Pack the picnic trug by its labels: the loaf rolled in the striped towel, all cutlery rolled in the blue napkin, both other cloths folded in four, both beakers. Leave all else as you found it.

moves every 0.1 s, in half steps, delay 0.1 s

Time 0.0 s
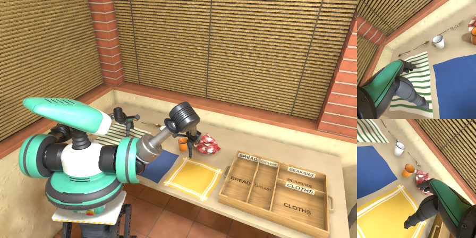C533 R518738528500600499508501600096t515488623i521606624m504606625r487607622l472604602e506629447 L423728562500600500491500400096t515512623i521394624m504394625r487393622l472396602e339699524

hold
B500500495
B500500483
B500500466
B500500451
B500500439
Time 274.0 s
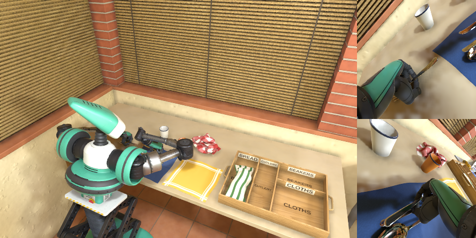C533 R463779569501600500594500533000t517539606i519550607m507544568r490542560l478540555e509723513 L409780596500600500444500417000t517461606i519449607m507456568r490459560l479460555e310741584

R500502500500466500500
R500502500500464502500i501497499m500500499r500500499l500500499
R500502500500464502500t501504498i501497498m500501498r500500498
R500502498502464500500l500501498
R500500498502464500500t501502499i500499499l501500499
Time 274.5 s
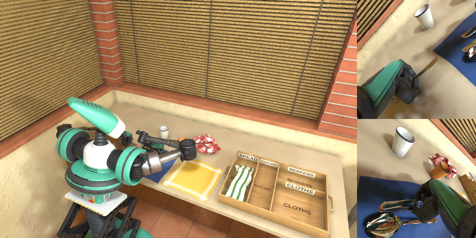C533 R464780569500600500577500563000t517539606i520550607m507544566r490542559l478541553e514718504 L409780596500600500444500417000t517461606i519449607m507456568r490459560l479460555e310741584

R500500498500466500500m500500501r500500501l501500500
R500500500500472500500l501500501
R500502500502480500500i500498499 L500500500
R500500500502490500500m499499501r500500501l500500501
hold
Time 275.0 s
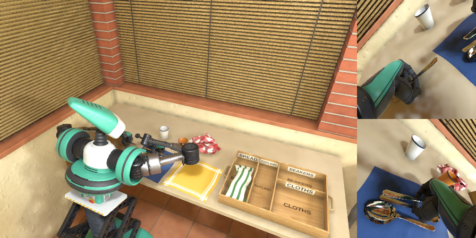C533 R464780569500600500562500578000t518539606i519550607m507544567r490542559l479541554e516718498 L409780596500600500444500417000t517461606i519449607m507456568r490459560l479460555e310741584

hold
Rt500502499i500499499
hold
Rt500498500i500503500m500500502r500499502l500500501
Rt500492501i499511501r500498503l500500502
Rt500488501i498516500m500500502r500498504
Rt499489500i498514500m500500502l500500502
Rt500491501i499507500m500500502r500500502
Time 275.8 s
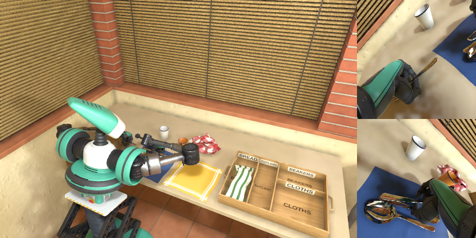C533 R464780569500600500562500579008t517531606i518563608m506543570r490540564l478541556e516718497 L409780596500600500444500417000t517461606i519449607m507456568r490459560l479460555e310741584

Rt500494501m500500504r500500502l500500502
Rt500496501r500501502l501499503
hold
hold
hold
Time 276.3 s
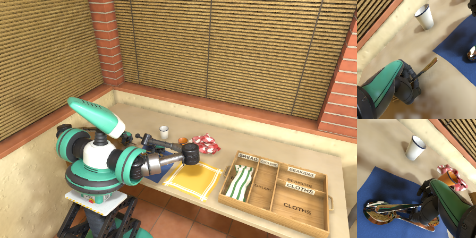C533 R464780569500600500562500579016t517524606i517568608m506543574r490540566l479540560e516718497 L409780596500600500444500417000t517461606i519449607m507456568r490459560l479460555e310741584

hold
Rt499500500
Rt500501500
R500500500t499498501i499503500
R502498500
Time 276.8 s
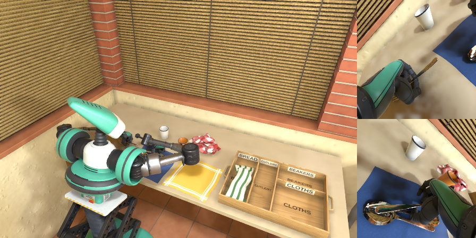C533 R463780569500600500562500579016t517524606i517568608m506543574r490540566l479539560e516718497 L409780596500600500444500417000t517461606i519449607m507456568r490459560l479460555e310741584

R504494503t499493501i499506500
R503492505500498500500t499493500
R503490505i499504499
R503490505t500499499
R503490505t500499500i500504500
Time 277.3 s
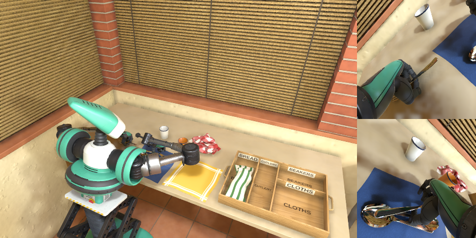C533 R464779569500600500561500579027t516517607i516574608m506543574r490540566l479539560e516718497 L409780596500600500444500417000t517461606i519449607m507456568r490459560l479460555e310741584

R502490502
R502490502t499497502i499504502
R504490503i499503502
R503490505t499495506i499504506
R503490505
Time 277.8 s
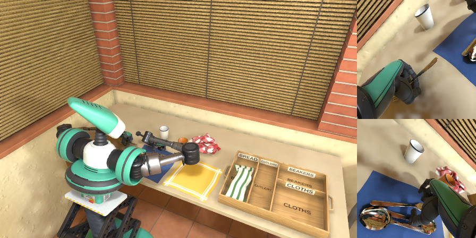C533 R465776570500600500561500579032t515514609i515580610m506543574r490540566l479539560e516717497 L409780596500600500444500417000t517461606i519449607m507456568r490459560l479460555e310741584

R502492502t500497505i500504506
R502492502
Rt500498502
Rt500499501
hold
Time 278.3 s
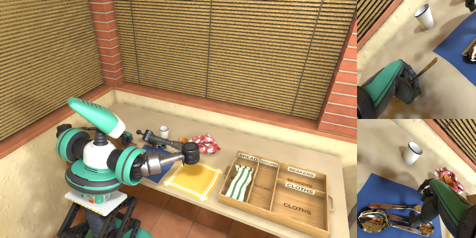C533 R465774571500600500561500579039t515510615i515585617m506543574r490540566l479539560e516716497 L409780596500600500444500417000t517461606i519449607m507456568r490459560l479460555e310741584

hold
R500478498 L500498500500502500500
R500458500 L500498500500506500500
R503442505500500498500 L500498500502510500500
R508438513498496498500 L500498500502514500500
R516440529498490500500e498474498 L500496500500514500500
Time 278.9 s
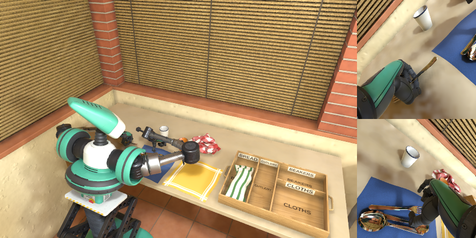C533 R466767572500600500561500579039t515510615i515585617m506543574r490540566l479539560e516714496 L409780596500600500441500420000t517461606i519449607m507456568r490459560l479460555e309740584

R524446542500484500500e501478492 L500496500500514500500
R528452551500480500500e498482498 L500498500500514500500
R530454551500478500500 L500496500500512500500
R524464542502482500500 L500498500500510500500
R517474531502488500500 L500498500500508500500
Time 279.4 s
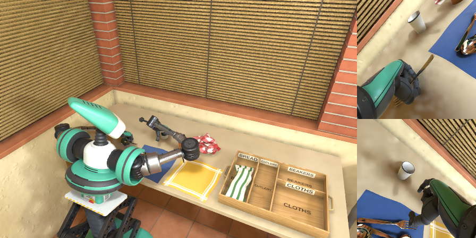C533 R472753584500600499548501588039t515510615i515585617m506543574r490540566l479539560e516708496 L409779596500600500430500428000t517461606i519449607m507456568r490459560l479460555e306739583

R510486516 Lt501497499i501503499
L500498498500502500500t501496499i501504498m500500499r500499499l500500499
Lm500500498r500499498l500499498
hold
Li500503498m500500498r500499498
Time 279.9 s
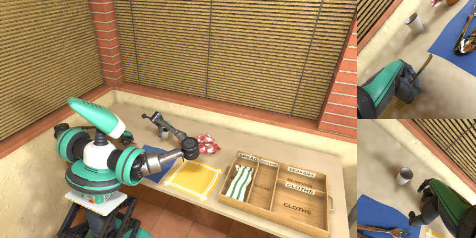C533 R474750587500600499544500590039t515510615i515585617m506543574r490540566l479539560e516708496 L409779596500600500428500430000t518461606i520450607m507456566r490458559l479459553e306738583

Ll500500499
B498498500
B492491500
B484481500
B477472499
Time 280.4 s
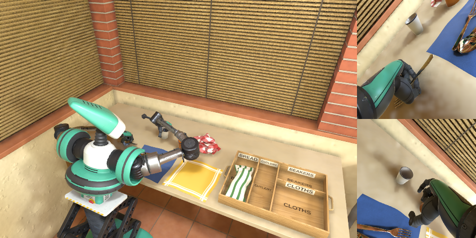C533 R475751585501600499544501590039t515510615i515585617m506543574r490540566l479539560e518708492 L410780594500600500428500430000t518461606i519450607m507456565r490457558l478459552e308738578

B471466499
B468462499
B468462499
B471466499
B476472499
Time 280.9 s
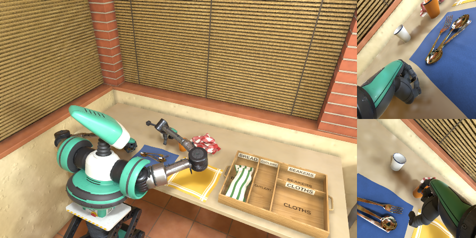C533 R485750561500600500545500589039t515510615i515585617m506543574r490540566l479539560e527708469 L421779571500600501428500431000t518461606i519450607m507456565r490457558l478459552e318738556

B483480500
B492490500
hold
hold
hold
